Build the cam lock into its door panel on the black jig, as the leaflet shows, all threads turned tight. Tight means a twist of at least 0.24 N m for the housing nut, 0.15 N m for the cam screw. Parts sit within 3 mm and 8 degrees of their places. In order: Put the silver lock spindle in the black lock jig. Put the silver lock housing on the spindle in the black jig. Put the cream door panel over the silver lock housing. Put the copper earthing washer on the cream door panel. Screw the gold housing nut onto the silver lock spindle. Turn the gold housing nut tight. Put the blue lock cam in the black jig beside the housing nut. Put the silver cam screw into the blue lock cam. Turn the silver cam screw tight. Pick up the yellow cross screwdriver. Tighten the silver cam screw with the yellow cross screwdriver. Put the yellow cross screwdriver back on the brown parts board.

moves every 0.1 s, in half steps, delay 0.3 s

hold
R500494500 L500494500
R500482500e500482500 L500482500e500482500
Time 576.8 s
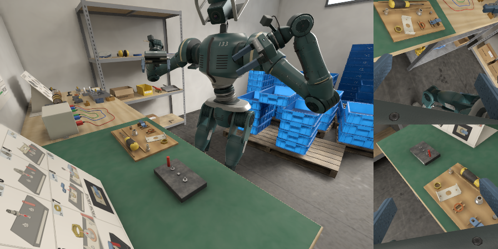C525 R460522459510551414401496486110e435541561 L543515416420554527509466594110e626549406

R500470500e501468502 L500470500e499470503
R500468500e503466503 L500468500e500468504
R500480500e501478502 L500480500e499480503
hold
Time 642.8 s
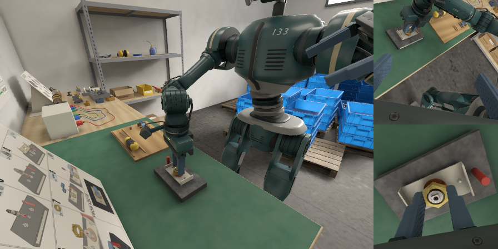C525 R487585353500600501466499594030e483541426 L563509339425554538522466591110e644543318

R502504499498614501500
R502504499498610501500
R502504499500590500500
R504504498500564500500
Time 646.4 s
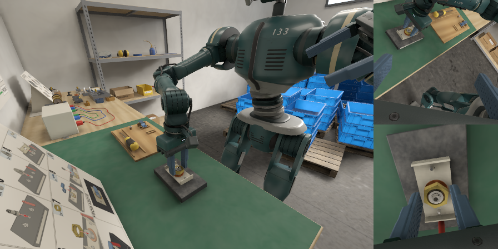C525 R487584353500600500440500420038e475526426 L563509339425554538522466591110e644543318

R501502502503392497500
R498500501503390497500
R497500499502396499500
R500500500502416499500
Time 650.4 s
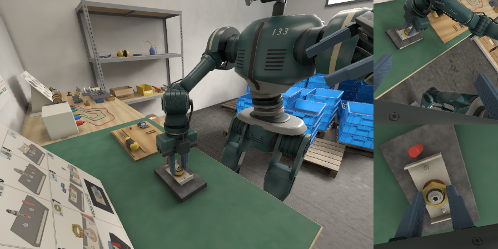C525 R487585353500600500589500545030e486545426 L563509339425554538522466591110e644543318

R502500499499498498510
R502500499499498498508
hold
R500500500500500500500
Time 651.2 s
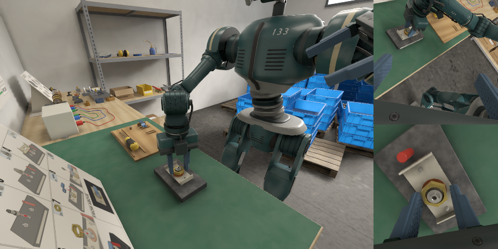C525 R488585353500600500595500532038e487546426 L563509339425554538522466591110e644543318

R498500501502398499500
R498500501502394499500
R500500500502392499500
R500500500502392499500
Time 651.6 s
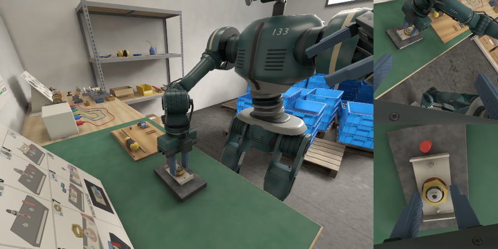C525 R488585353500600500567500574038e485544426 L563509339425554538522466591110e644543318

R498500501502392499500
R500500500501392497500
R500500500503390497500e491484499
R498500501504392498500
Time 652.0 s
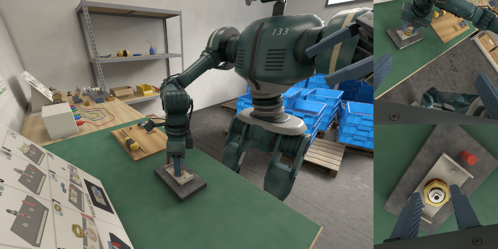C525 R488585353500600500495500600038e481539426 L563509339425554538522466591110e644543318

R500502500502392499500
R500500500502392499500
R500500500501392497500
R500500500501392497500
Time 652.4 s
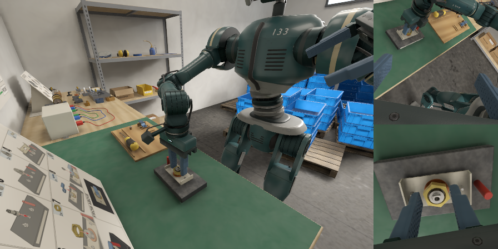C525 R488585353500600500419500559038e478533426 L563509339425554538522466591110e644543318

R500500500502390499500
R500500500502390499500e496488500
R498500501502392499500
R498502501503392497500
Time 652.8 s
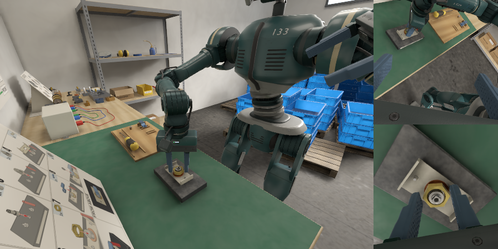C525 R488585353500600500400500494038e476530426 L563509339425554538522466591110e644543318

R500500500503392497500
R500500500502392499500
R500500500502392499500
R498500501502392499500
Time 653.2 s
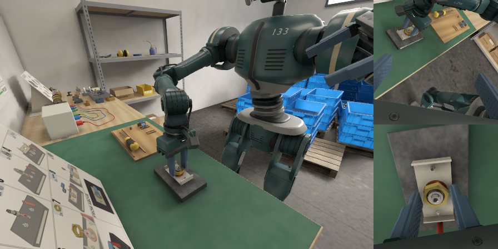C525 R487585353500600500435500424038e475527426 L563509339425554538522466591110e644543318

R500500500503390497500
R500500500503392497500e498494501
R500500500502396499500
R501500502502416499500
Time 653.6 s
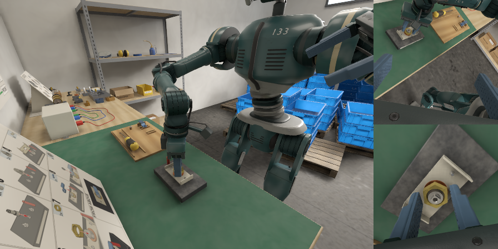C525 R488585353500600500508500400038e474524426 L563509339425554538522466591110e644543318

R500500500502440499463
R500500500500468500500
R500500500
hold
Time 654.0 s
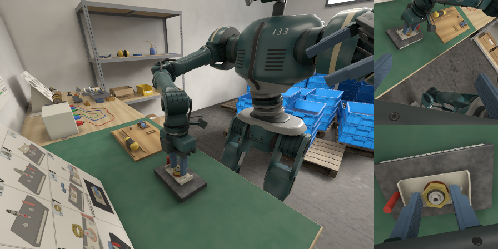C525 R488585353500600500572500430035e474522425 L563509339425554538522466591110e644543318

R500500500500506500500
R500502500500534500500
R500504500500566500500
R500504500498588501500
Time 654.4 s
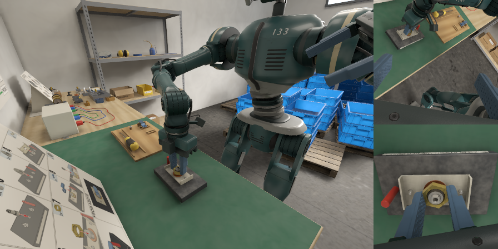C525 R488585353500600500574500433030e473522425 L563509339425554538522466591110e644543318

R500504500499602503500
R500504500497608503500
R500504500496610502500
R499504498496610502500
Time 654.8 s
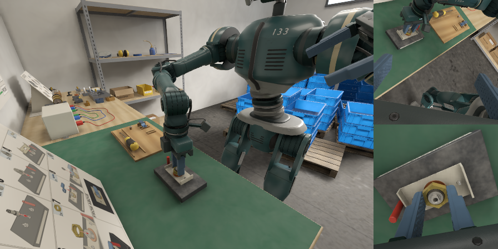C525 R488585353500600500525500403030e474523425 L563509339425554538522466591110e644543318

R499504498498610501500
R499504498499608503500
R500504500497608503500
R500504500497610503500e508524503
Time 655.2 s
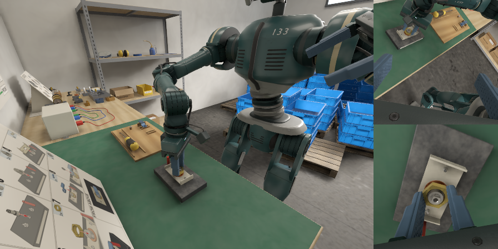C525 R488585353500600500457500410030e474525426 L563509339425554538522466591110e644543318

R500504500496610502500
R499504498498610501500
R499504498499610503500
R500504500499610503500
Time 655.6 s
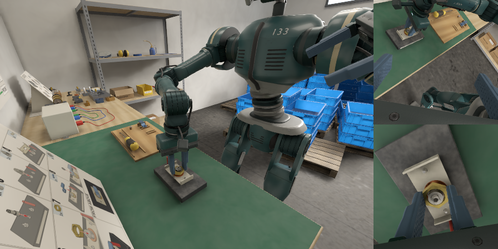C525 R488585353500600500403500476030e476530426 L563509339425554538522466591110e644543318

R500504500497610503500
R500504500499608503500
R502504499498608501500
R502504499498610501500
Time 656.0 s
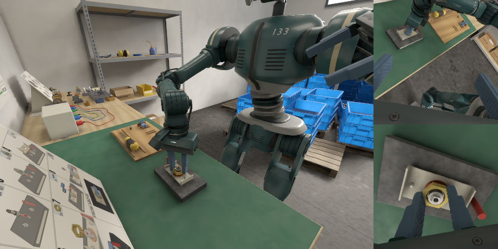C525 R488585353500600500410500544030e477532426 L563509339425554538522466591110e644543318

R502504499498610501500
R502504499499608503500
R502504499498610501500
R502502499498610501500e521528498
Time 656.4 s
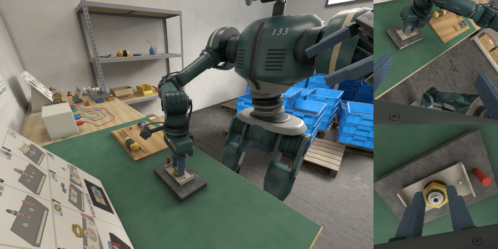C525 R487585353500600500477500597030e480537427 L563509339425554538522466591110e644543318

R502502499498608501500
R502502499498610501500
R502502499498606501500
R503502497500584500500
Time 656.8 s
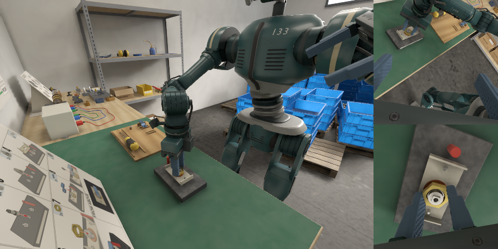C525 R487585353500600500545500589030e482541427 L563509339425554538522466591110e644543318

R503502497499558498500
R504502498497532499500
hold
hold
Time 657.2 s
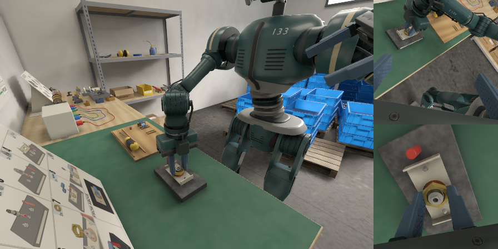C525 R487586353500600501591500542030e486545426 L563509339425554538522466591110e644543318

hold
R503502497499498498510
R503502497499498498508
hold
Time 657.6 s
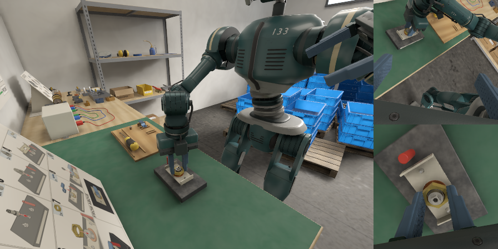C525 R487586353500600500594500533030e487546426 L563509339425554538522466591110e644543318

hold
R498498501500482500500
R498496501502450499500
R498494501502422499500
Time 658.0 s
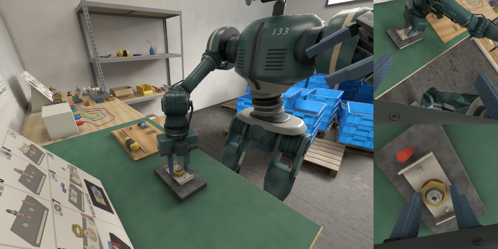C525 R488586353500600500594500533038e487546426 L563509339425554538522466591110e644543318

R498498501502404499500
R500500500502394499500
R501500502502392499500
R500500500502392499500e486484503
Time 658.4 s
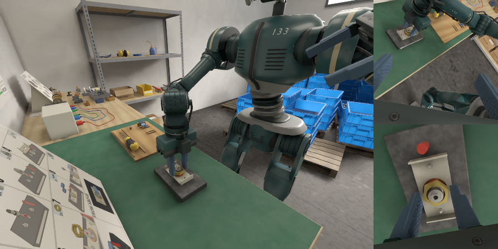C525 R487585353500600500573500568038e485544426 L563509339425554538522466591110e644543318

R498500501502392499500
R500502500501392497500
R500500500501390497500
R500500500502392499500
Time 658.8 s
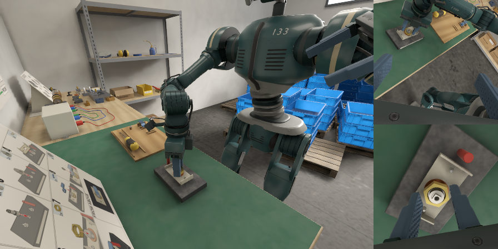C525 R488585353500600500503500600038e481539426 L563509339425554538522466591110e644543318

R498500501502392499500
R500500500502392499500
R500500500502392499500
R500500500503392497500e496488500
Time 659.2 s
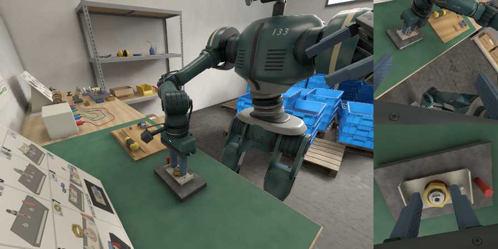C525 R488585353500600500431500573038e478535426 L563509339425554538522466591110e644543318

R498500501503390497500
R500500500502392499500
R500500500502392499500
R500500500502392499500
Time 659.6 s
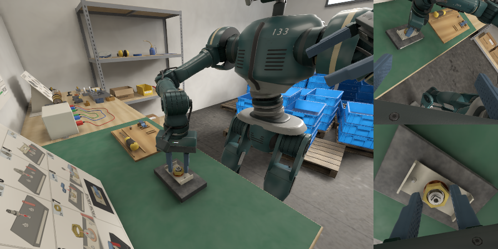C525 R487585353500600500400500491038e476530426 L563509339425554538522466591110e644543318

R498500501501392497500
R500500500501392497500
R500500500504392498500
R500500500504392498500
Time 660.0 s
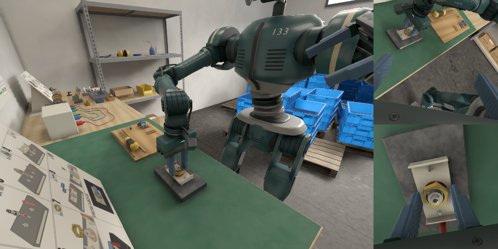C525 R488585353500600500429500430038e475527426 L563509339425554538522466591110e644543318

R500500500502392499500e498494501
R498500501501390497500
R501500502501390497500
R500500500502406499500
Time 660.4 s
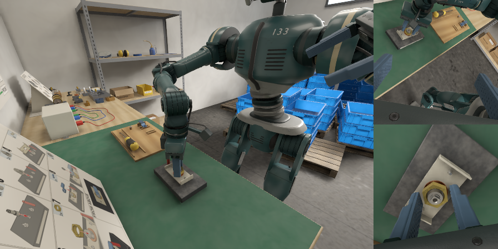C525 R487585353500600500510500400038e474524425 L563509339425554538522466591110e644543318

R500502500502428499500
R500500500502456499463
R500500500500480500500
hold
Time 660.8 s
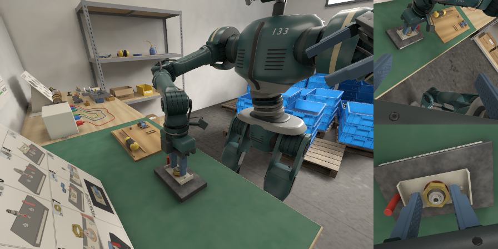C525 R488585353500600500566500425038e473522426 L563509339425554538522466591110e644543318

hold
R500502500500518500500
R500504500500550500500
R500506500498580501500
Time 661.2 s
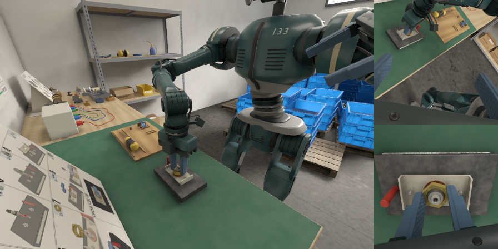C525 R488585353500600500576500435030e473521425 L563509339425554538522466591110e644543318

R500506500499598503500
R500506500499606503500
R500506500498608501500
R500506500496610502500
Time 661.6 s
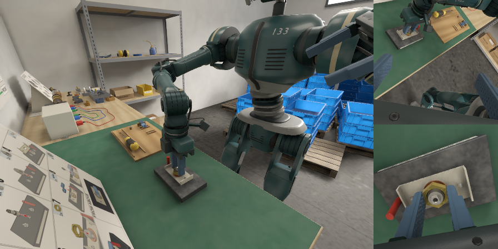C525 R488585353500600500535500406030e474523425 L563509339425554538522466591110e644543318

R500506500496610502500
R500506500497610503500
R499506498499610503500
R499506498498610501500e508524503
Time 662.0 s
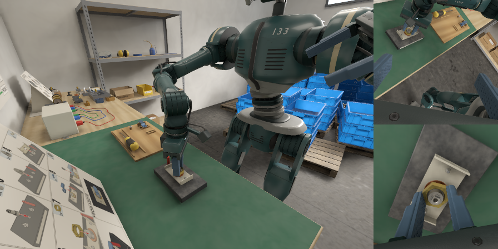C525 R488585353500600500458500409030e474525426 L563509339425554538522466591110e644543318

R499506498496610502500
R500506500497610503500
R499506498497612503500
R499506498499612503500
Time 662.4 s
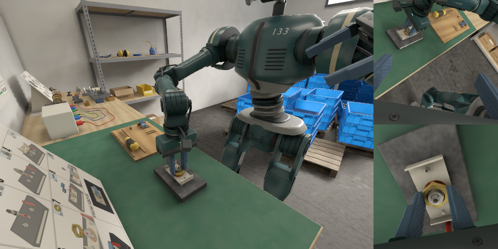C525 R488585353501600500410501456030e475528426 L563509339425554538522466591110e644543318

R499504498499610503500
R499504498497610503500
R499504498497610503500
R500504500499610503500
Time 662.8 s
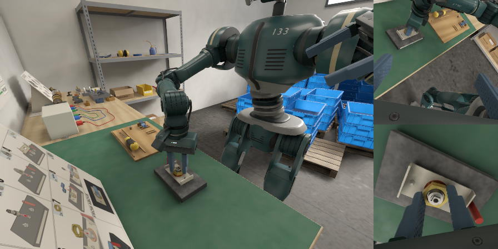C525 R488585353501600500410500543030e477533426 L563509339425554538522466591110e644543318

R500504500498610501500
R500504500498610501500e515528500
R502504499499610503500
R501504497499612503500
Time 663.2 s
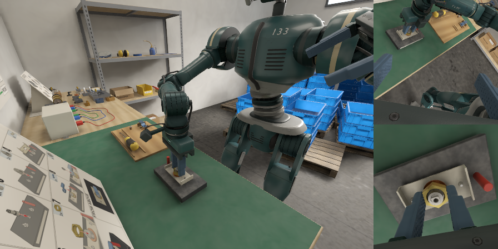C525 R487586353500600500458500591030e479535426 L563509339425554538522466591110e644543318

R501504497498610501500
R502504499498610501500
R502502499498610501500
R502502499498596501500
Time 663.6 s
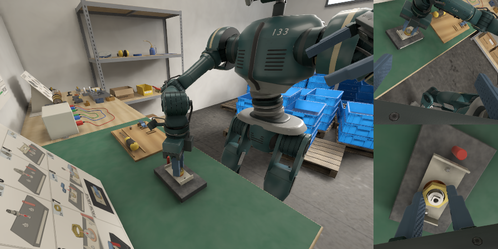C525 R487586353500600500544500590030e482541426 L563509339425554538522466591110e644543318

R502502499498574501500
R502502499500546500500
R502502499500520500500
hold
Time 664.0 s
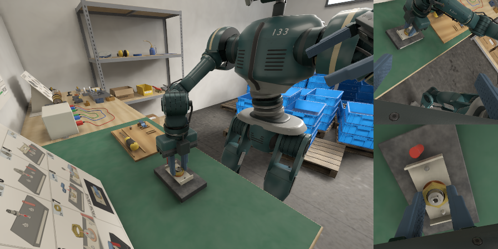C525 R487586353500600500591500542030e486545426 L563509339425554538522466591110e644543318

hold
R502502499499500498510
R502502499499500498508
hold
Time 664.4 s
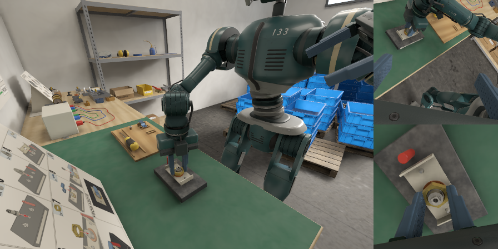C525 R487586353500600500594500533030e486546426 L563509339425554538522466591110e644543318

hold
R498500501500494500500
R499498498502466499500
R499494498502436499500
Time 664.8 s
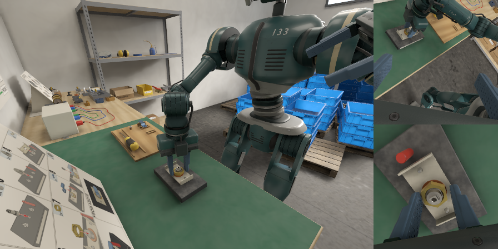C525 R488586353500600500594500533038e486546426 L563509339425554538522466591110e644543318

R498496501502412499500
R499498503500398500500
R500500500502392499500e486482503
R500500500502392499500
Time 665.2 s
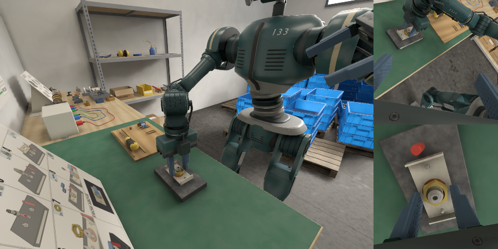C525 R488586353500600500579500561038e485544426 L563509339425554538522466591110e644543318

R500502500502392499500
R498500501502392499500
R500500500501390497500
R500500500501390497500
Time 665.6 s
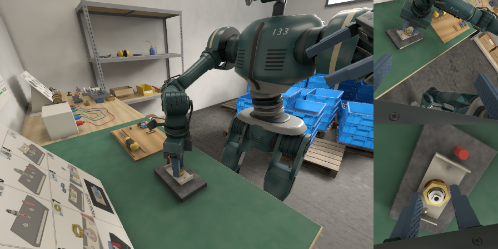C525 R487586353500600500504500600038e481539426 L563509339425554538522466591110e644543318

R500500500502392499500
R500500500502392499500
R500500500502392499500e495488498
R500502500504392498500
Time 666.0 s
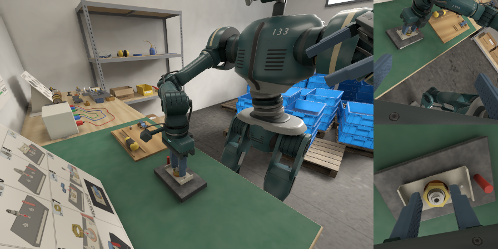C525 R488586353500600500431500572038e478534427 L563509339425554538522466591110e644543318

R500500500504392498500
R500500500501392497500
R500500500501392497500
R498500501502392499500
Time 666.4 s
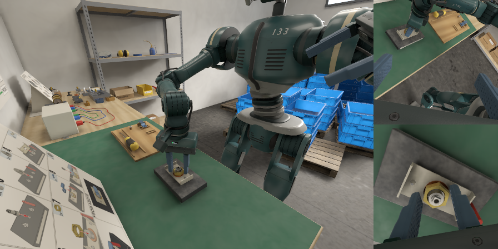C525 R488586353500600501400500502038e476531426 L563509339425554538522466591110e644543318

R498500501502392499500
R500500500503390497500
R500500500503392497500
R500500500502392499500e497492499
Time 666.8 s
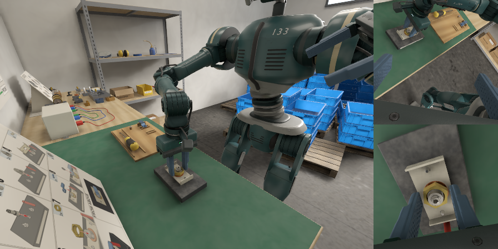C525 R487586353500600500422500437038e475528426 L563509339425554538522466591110e644543318

R501500502502390499500
R501502502502392499500
R498500501501392497500
R498500501503396497500
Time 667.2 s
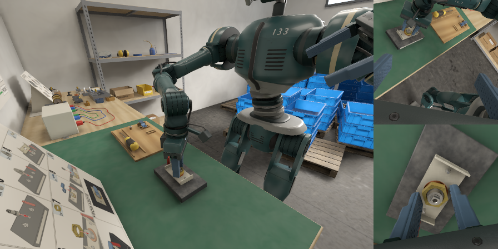C525 R488586353500600500500500400038e474524426 L563509339425554538522466591110e644543318

R500500500502416499500
R501500497502440499463
R500500500502468499500
R500500500500490500500
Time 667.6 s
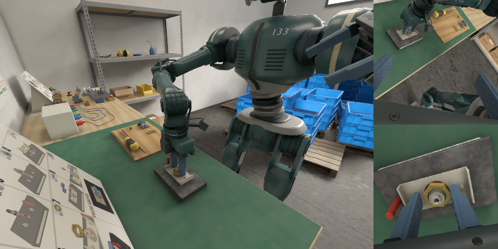C525 R487586353500600500561500421038e473522426 L563509339425554538522466591110e644543318

hold
R500500500500506500500
R500502500500534500500
R500504500498568501500
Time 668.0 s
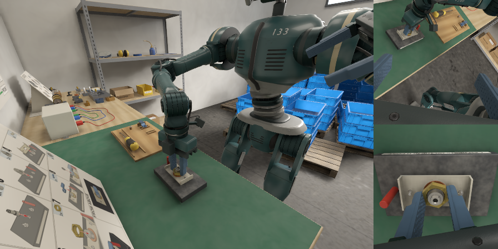C525 R488586353500600500576500435030e473521425 L563509339425554538522466591110e644543318

R500504500499592503500
R500504500499606503500
R500504500496612502500e504522505
R500504500496612502500
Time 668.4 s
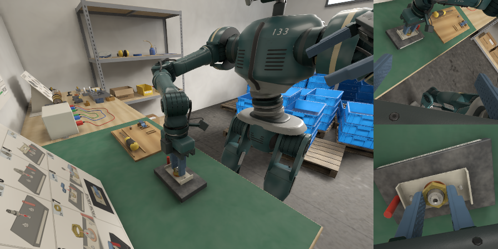C525 R488586353500600500551500414030e474522425 L563509339425554538522466591110e644543318

R500504500496614502500
R500504500499614503500
R499504498499612503500
R499504498497614503500
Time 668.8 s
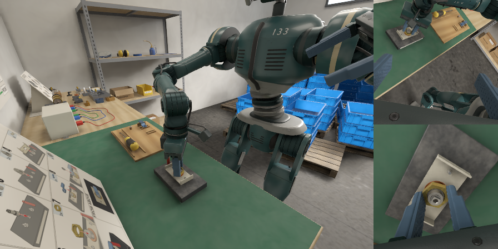C525 R488586353500600500473500404030e474525426 L563509339425554538522466591110e644543318

R499504498497614503500
R500504500496614502500
R499504498496612502500
R499504498499612503500
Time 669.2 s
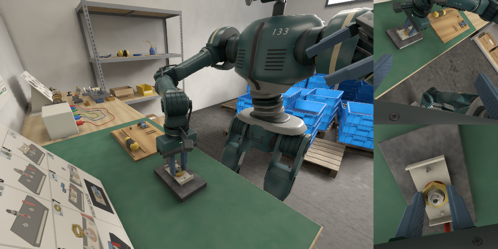C525 R488586353500600500411500454030e475528426 L563509339425554538522466591110e644543318

R499504498499614503500
R499504498499614503500
R500504500497614503500
R500504500499610503500
